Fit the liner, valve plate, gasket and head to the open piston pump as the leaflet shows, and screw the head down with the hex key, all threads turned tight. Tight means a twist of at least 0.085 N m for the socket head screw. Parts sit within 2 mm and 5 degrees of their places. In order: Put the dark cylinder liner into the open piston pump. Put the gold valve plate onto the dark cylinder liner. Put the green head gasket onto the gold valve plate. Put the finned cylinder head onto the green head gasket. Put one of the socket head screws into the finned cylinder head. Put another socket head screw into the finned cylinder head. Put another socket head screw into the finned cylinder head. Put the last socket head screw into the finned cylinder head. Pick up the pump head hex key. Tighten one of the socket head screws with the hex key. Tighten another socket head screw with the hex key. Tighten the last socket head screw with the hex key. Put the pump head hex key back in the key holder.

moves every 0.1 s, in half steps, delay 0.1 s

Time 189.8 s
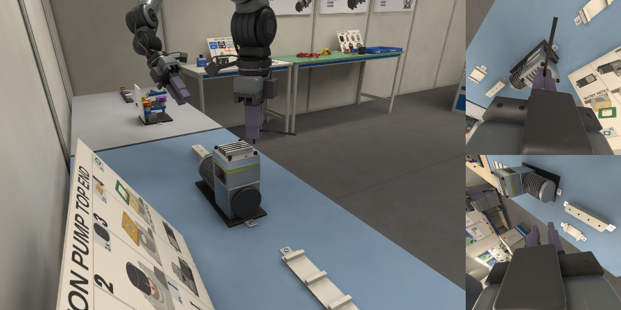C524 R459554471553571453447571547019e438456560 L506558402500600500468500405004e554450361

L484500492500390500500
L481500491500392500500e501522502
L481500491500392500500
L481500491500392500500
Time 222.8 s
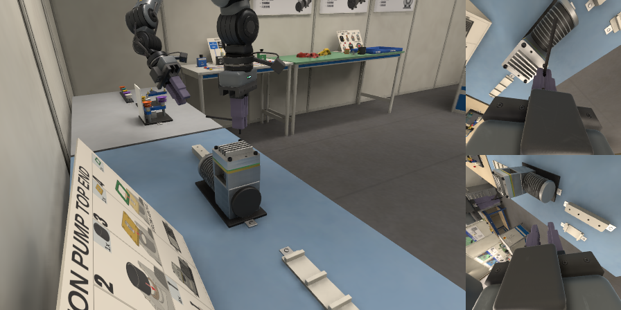C524 R459554471553571453447571547019e438456560 L499558419500600500537500593004e545460370

L501500502500390500500e502502499
L501500502500394500500
L500500500500432500500
L500500500500476500500
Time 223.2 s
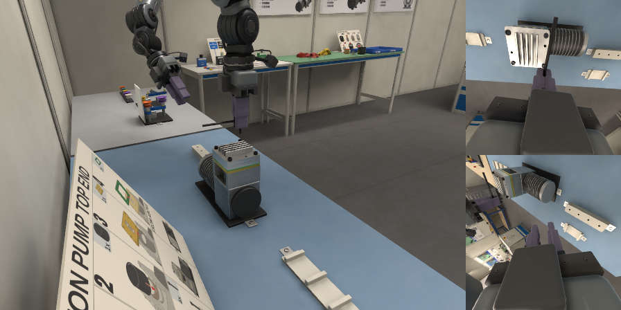C524 R459554471553571453447571547019e438456560 L500559419500600500460500592004e545462370

hold
hold
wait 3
L500504500500498500500
L497510500
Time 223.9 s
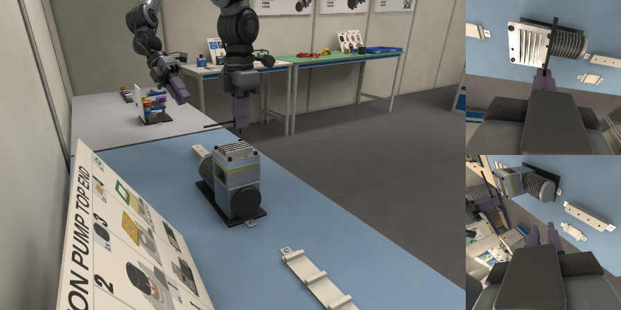C524 R459554471553571453447571547019e438456560 L500559419500600500456500590004e545463369

L498514501
L500516500
L500516500
L500514500
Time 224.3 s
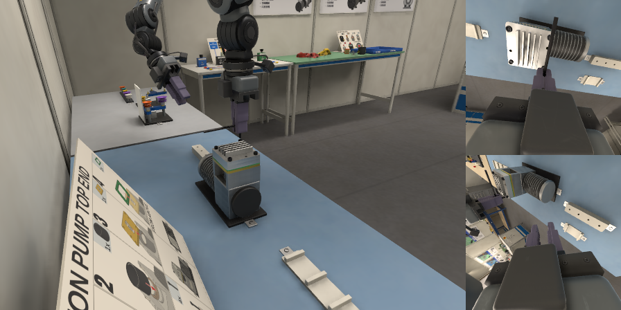C524 R459554471553571453447571547019e438456560 L499561419500600500455500589004e545465370

L500510500
L499506498
hold
hold
L500502500501546502500e494480499
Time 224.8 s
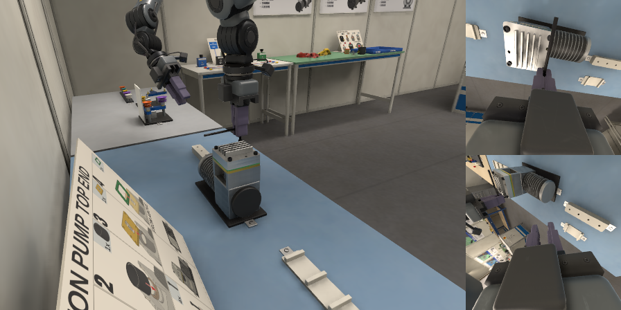C524 R459554471553571453447571547019e438456560 L499563419500600500455500589004e545466370

L500500500501594502500
L500500500498610501500
L500500500498612501500
L500500500500612500500e484462509
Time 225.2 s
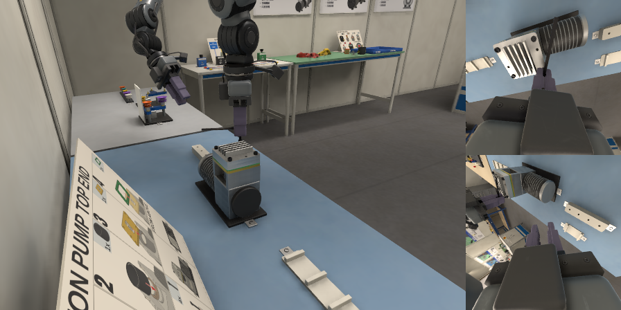C524 R459554471553571453447571547019e438456560 L499563419500600501499499600004e544461371

L500500500500610500500
L500500500498610501500
L500500500498610501500e482464516
L500500500500612500500
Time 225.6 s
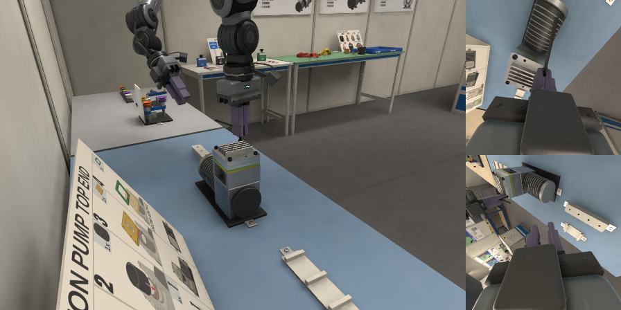C524 R459554471553570453447571547019e438456560 L499563419500600500581500559004e540454373

L500500500500612500500
L500500500498610501500
L500500500498610501500e489480513
L500500500500612500500e496496505
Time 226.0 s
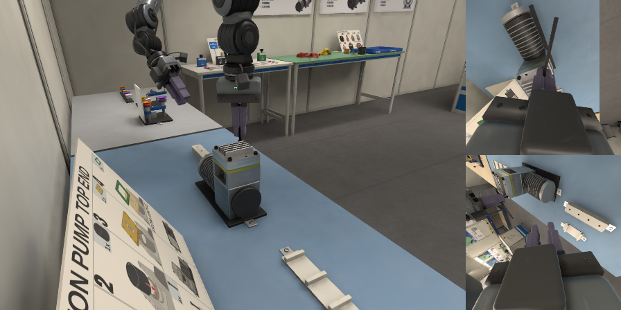C524 R459554471553571453447571547019e438456560 L499564419500600500598500478004e537446376

L500500500500610500500e498494501
L500500500500610500500e500502500
L500500500500612500500e502508499
L500500500500612500500e500500500
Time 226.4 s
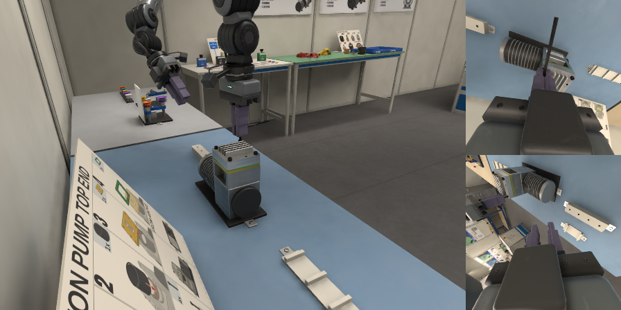C524 R459554471553571453447571547019e438456560 L499564419500600500548500412004e536445377

L500500500500610500500e498496501
L500500500500610500500e500502500
L500502500500612500500e498496501
L500502500500612500500e500498497
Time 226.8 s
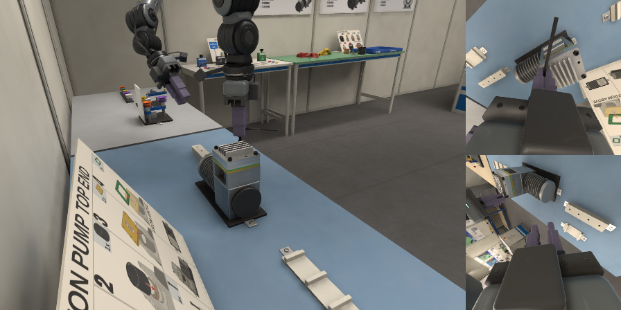C524 R459554471553571453447571547019e438456560 L499564419500600500466500406004e536445377

L500502500500610500500e502502496
L500502500500610500500e502502496
L500502500500610500500e498498501
L500502500500612500500e496496505
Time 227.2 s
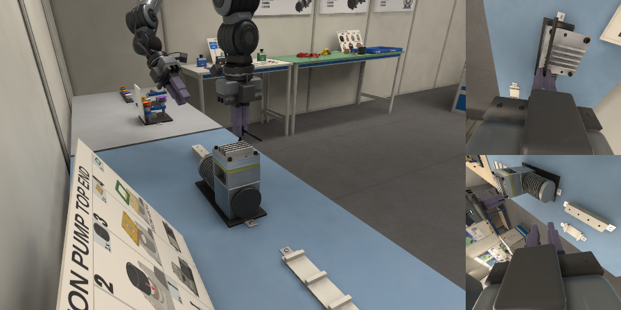C524 R459555471553571453447571547019e438456560 L499564419500600500407500463004e536445377

L500500500500602500500
L500494500500558500500
L500486500500504500500
L500488500500448500500
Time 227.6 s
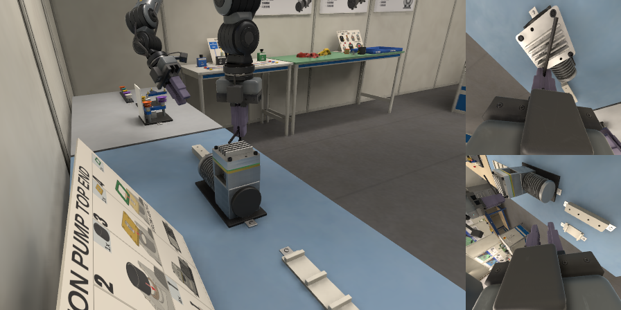C524 R459554471553571453447571547019e438456560 L499563419500600500404500530004e535442379

L499494498500406500500
L500498500500388500500
L500500500500386500500
L500502500500386500500
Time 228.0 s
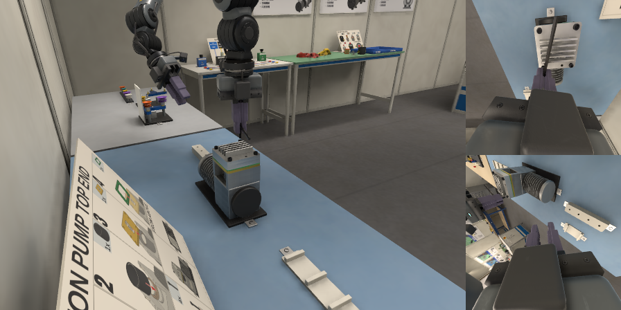C524 R459554471553571453447571547019e438456560 L499561419500600500404500471004e538447375

L500502500500386500500
L500500500500386500500
L500500500500386500500e511532495
L499500498500386500500e506522498
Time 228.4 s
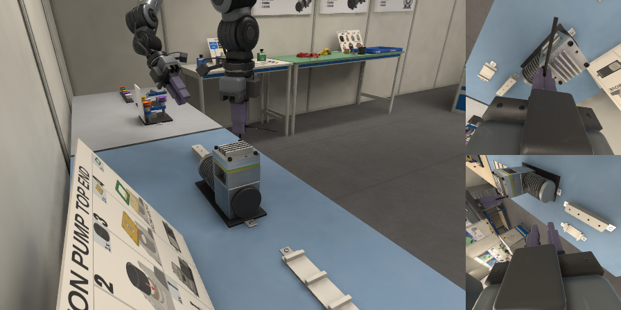C524 R459554471553571453447571547019e438456560 L499562419499600500461500408004e542456371

L499500498500386500500
L501502502502386499500e509526496
L500500500500386500500
L500500500500386500500e503512500
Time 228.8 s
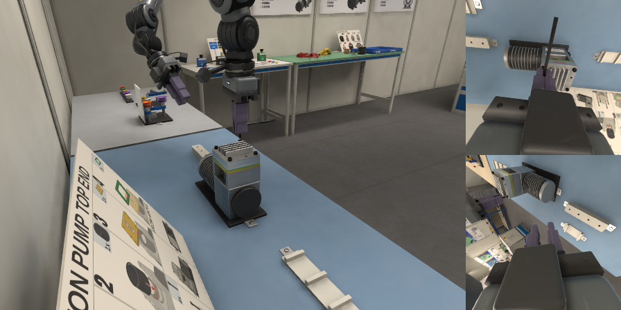C524 R459554471553571453447571547019e438456560 L499562419500600500545501411004e544461370

L500500500500386500500e500508503
L500500500502386499500e498500501
L501500502502386499500e500502500
L500500500500386500500e498498501
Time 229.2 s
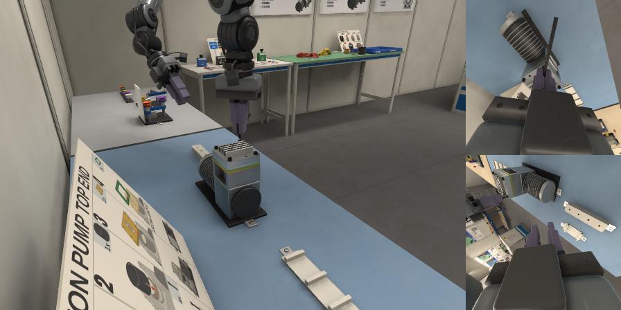C524 R459554471553571453447571547019e438456560 L499562419500600500597501477004e545463370

L500500500500386500500e502500499
L500500500502386499500e498498501
L500502500502384499500e500500500
L500500500500386500500e497496502
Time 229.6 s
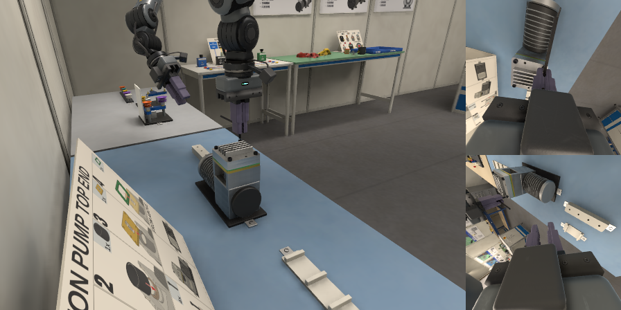C524 R459554471553571453447571547019e438456560 L499562419500600500580500560004e545463370

L500500500500386500500e502502499
L500500500500386500500e498498501
L500500500502392499500
L498498501500434500500e501510502
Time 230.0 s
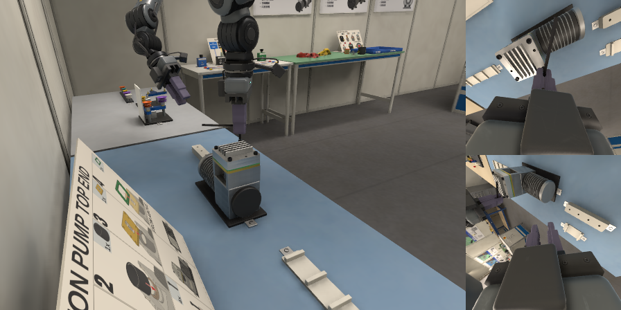C524 R459554471553571453447571547019e438456560 L499562419499600500516500599004e545463370

L503500500500478500500
L500500500
hold
hold
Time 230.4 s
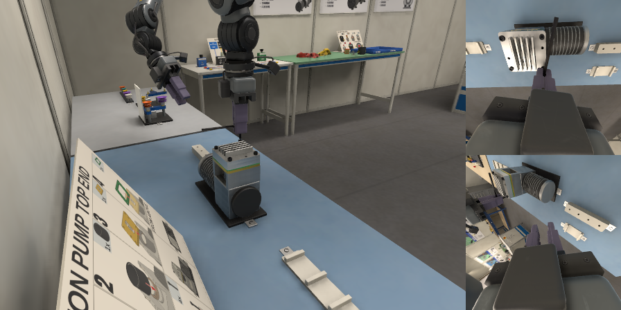C524 R459554471553571453447571547019e438456560 L499562419500600500476500597004e545464370

L500502500
L500504500
L500508500
L500510500499508498500
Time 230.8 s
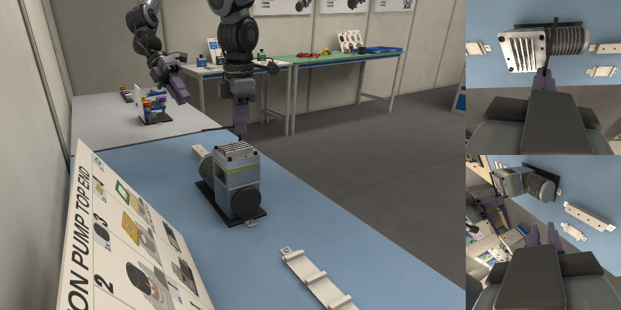C524 R459554471553571453447571547019e438456560 L499562419500600500476500597004e545465370

L500508500499548498500
L499504498500592500500e488470504
L499500498501612502500
L499500498501616502500
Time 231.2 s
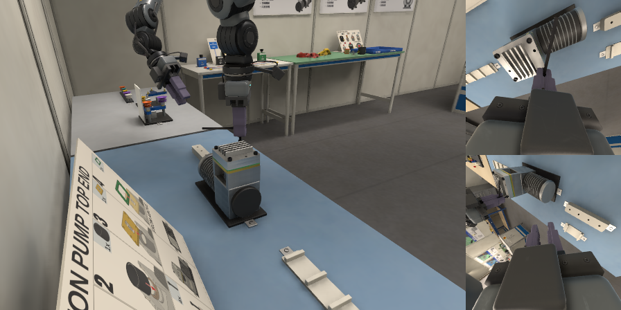C524 R459554471553570453447571547019e438456560 L499564419500600500523499597004e544462371

L499502498498616501500e484462509
L499502498498616501500
L499502498498614501500
L500500500498616501500e478460518
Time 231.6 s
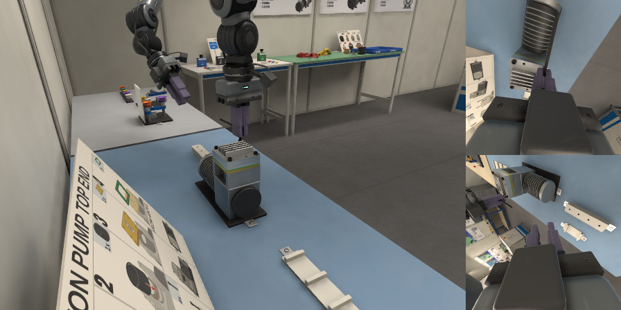C524 R459554471553571453447571547019e438456560 L499564419500600501590499544004e540454373

Re496498498 L500500500500616500500
L499502498500616500500
L499502498500614500500e491482509
L499502498498614501500e500502497
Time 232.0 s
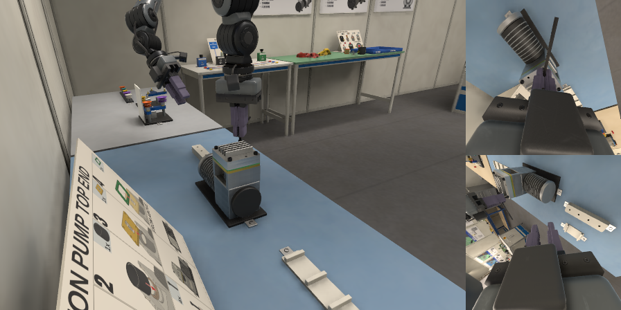C524 R459554471553570453447571547019e438455560 L499564419501600501591500458004e536446377

L499502498500616503500e500500500
L499502498500616500500e500500497
L499502498500614500500e500504500
L499502498500614500500e498498501
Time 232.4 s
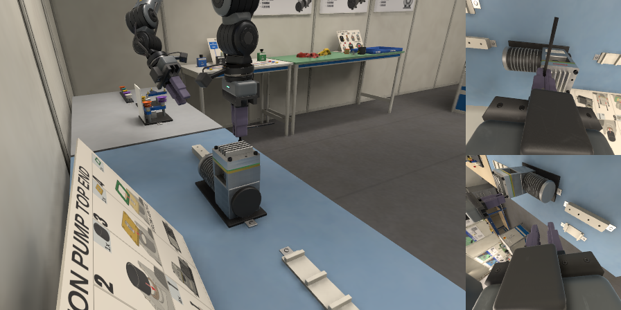C524 R459555471553571453447571547019e438456560 L499564419501600500526500403004e536445377

L499502498501616502500e500498500
L499502498500616503500e502506499
L500502500498614501500e498502501
L499502498500614500500e500504500
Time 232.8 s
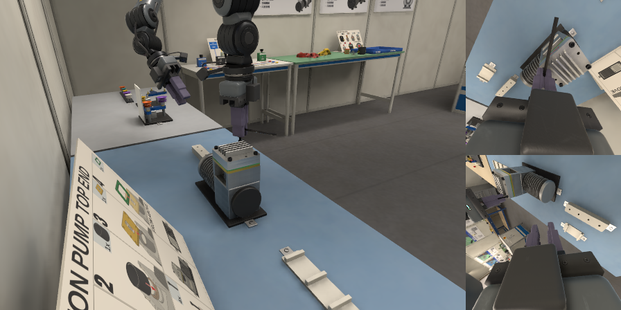C524 R459554471553571453447571547019e438456560 L499564419500600500442500419004e536445377

L499502498500616500500e502502496
L500502500500616500500e498500501
L499502498500616500500e498498501
L499500498500606500500
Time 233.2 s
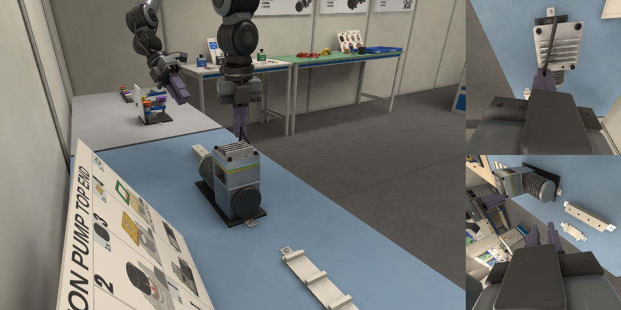C524 R459554471553570453447571547019e438456560 L499564419500600500400500493004e536445377

L499494498500560500500e496486505
L499486498498504501500
L500486500498448501500
L501494502500406500500
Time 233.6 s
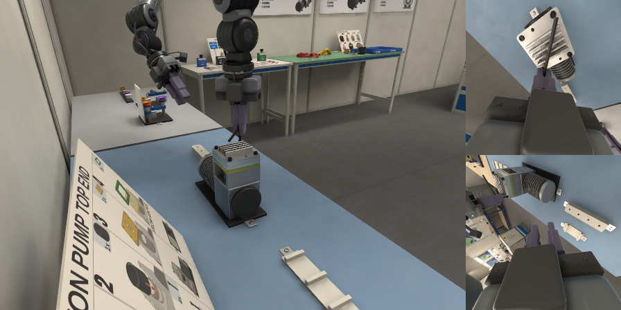C524 R459554471553570453447571547019e438455560 L499562419500600500402500521004e536443378

L500500503500388500500
L497500500500386500500
L500500500500386500500
L502502499500386500500
